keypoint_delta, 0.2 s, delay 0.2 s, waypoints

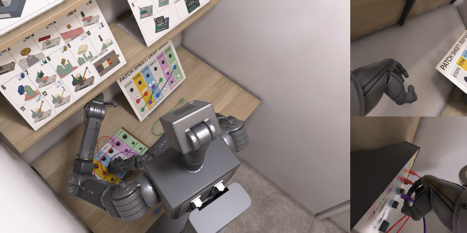R -244 1300 494, -75 36 55, -60 -3 -80, 2, tips 15 28 90, 16 47 91, 6 38 53, -9 36 46, -18 36 42. L -288 1080 764, -1 85 53, 34 50 -80, 12, tips 14 -22 90, 14 -57 91, 5 -36 62, -9 -34 55, -18 -32 50. Base. Camera 2187, 5 86 51, 100 -6 0

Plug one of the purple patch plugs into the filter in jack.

R499501499499499497504499504t503510496i502490493m500500500r500500500l500500500 L500500500501503496498498503t501500500i500499500m500500500r500500500l500500500 B500501500
